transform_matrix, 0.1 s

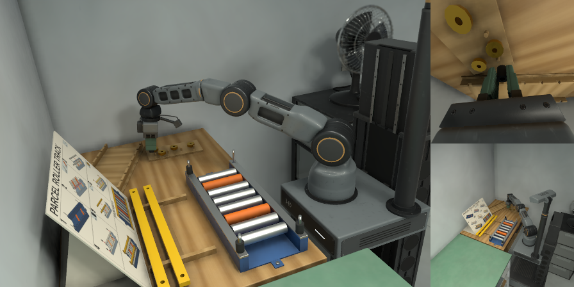R 528 -452 55, 13 -2 -99, 20 98 1, 18. Base. Camera 691 813 616, -28 -86 -42, -94 34 -8
matrix: -0.970 0.204 0.130 0.528 0.203 0.979 -0.021 -0.452 -0.132 0.006 -0.991 0.055; gripper: 0.018
base: 0.000 0.000 0.000

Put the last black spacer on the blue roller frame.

matrix: -0.970 0.204 0.130 0.516 0.203 0.979 -0.021 -0.438 -0.131 0.006 -0.991 0.097; gripper: 0.000
